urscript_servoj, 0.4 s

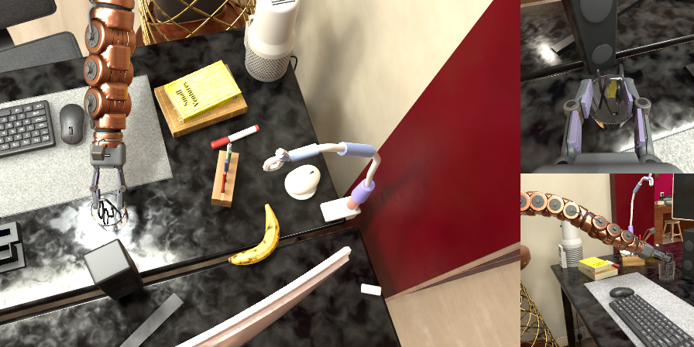R joints 82 25 -35 10 -30 -3 -136, 786 -401 119, 86 -23 -45, -26 -97 0, 39. Torso joints 590. Camera 1203 -280 1309, -31 18 -93, 28 96 9
servoj([1.4238, 0.4297, -0.6060, 0.1772, -0.5281, -0.0569, -2.3671])
rq_move(152)
set_torso([0.590])

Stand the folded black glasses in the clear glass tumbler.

servoj([1.4200, 0.4291, -0.6039, 0.1781, -0.5318, -0.0575, -2.3625])
rq_move(106)
